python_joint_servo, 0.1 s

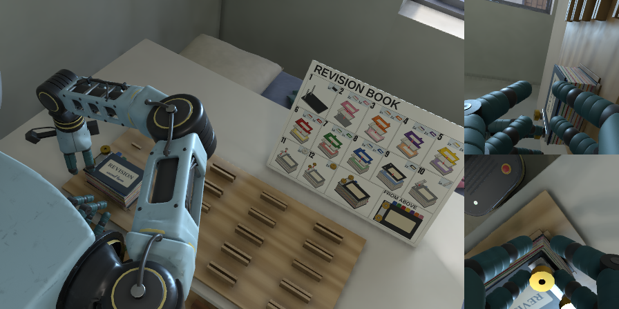R joints 95 -17 -108 75 99 -73 42, 353 162 88, 0 -1 -100, 67 74 0, 15, tips 19 -15 131, 19 15 131, -19 18 132, -19 -18 132. L joints 10 32 -104 127 -82 -98 98, 266 45 105, 99 -6 -10, -11 -17 -98, 17, tips 19 17 131, 19 -16 131, -19 -16 131, -19 16 131. Torso joints 672. Base. Camera -67 -373 897, 60 24 -77, 47 -88 9
right.servo_j([1.654, -0.298, -1.878, 1.312, 1.736, -1.277, 0.738])
right.gripper.move(0.015)
right.move_thumb(0.019, -0.015, 0.131)
right.move_index(0.019, 0.015, 0.131)
right.move_middle(-0.019, 0.018, 0.132)
right.move_ring(-0.019, -0.018, 0.132)
left.servo_j([0.176, 0.558, -1.809, 2.212, -1.435, -1.715, 1.703])
left.gripper.move(0.017)
left.move_thumb(0.019, 0.017, 0.131)
left.move_index(0.019, -0.016, 0.131)
left.move_middle(-0.019, -0.016, 0.131)
left.move_ring(-0.019, 0.016, 0.131)
torso.move(0.672)
base.move(0.000, 0.000, 0.000)

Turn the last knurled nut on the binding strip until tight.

right.servo_j([1.668, -0.324, -1.897, 1.255, 1.774, -1.261, 1.290])
right.move_thumb(0.019, -0.016, 0.131)
right.move_index(0.019, 0.016, 0.131)
right.move_middle(-0.019, 0.014, 0.131)
right.move_ring(-0.019, -0.014, 0.131)
left.servo_j([0.176, 0.558, -1.810, 2.215, -1.436, -1.716, 1.701])
